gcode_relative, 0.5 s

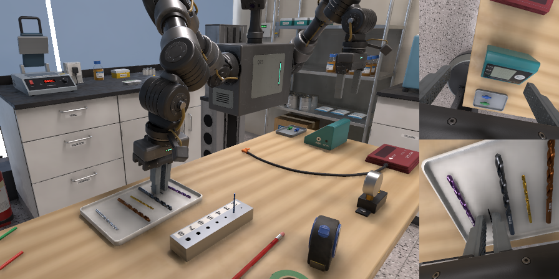R 357 -698 868, -17 0 -98, 1 -100 0, 11. L 482 -65 1018, 0 0 -100, 0 -100 0, 110. Camera 850 -1013 1192, -68 65 -35, 69 73 1

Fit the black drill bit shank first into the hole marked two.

T1 G91 G1 X2.7 Y-0.1 Z3.9 A-0.4 B15.9 C-0.1 S10.9
T2 G91 G1 X0.0 Y-0.1 Z0.0
